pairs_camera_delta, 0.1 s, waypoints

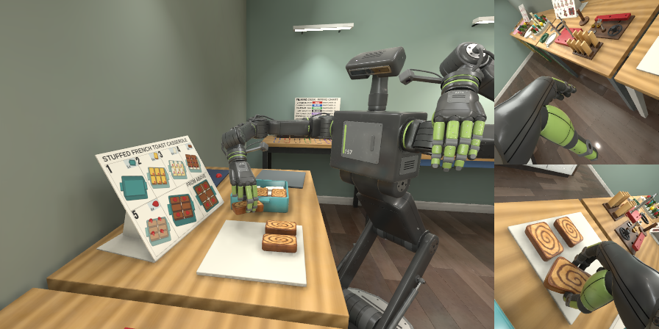R 2 127 820, 1 98 21, 29 19 -94, 43, tips 15 19 124, 24 76 126, 6 76 125, -10 41 62, -22 40 56. L 392 -13 532, -1 97 23, 57 -18 80, 96, tips 15 12 123, 21 -106 124, 4 -106 125, -13 -107 122, -28 -104 102. Base. Camera 1247, 0 -97 -23

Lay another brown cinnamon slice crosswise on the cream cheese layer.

R: position x=+20 y=-31 z=+44 rotation rx=-2.9 ry=-11.7 rz=-4.3 grip=-14 thumb thumb_x=+0 thumb_y=+3 thumb_z=+0 index index_x=+0 index_y=-1 index_z=+0 middle middle_x=+0 middle_y=-2 middle_z=-1 ring ring_x=+0 ring_y=+0 ring_z=+0 little little_x=+0 little_y=+0 little_z=+0 | L: position x=+0 y=-1 z=+1 rotation rx=-0.1 ry=+0.0 rz=+0.0 | base forward=+0 left=+0 turn_left=+0.0
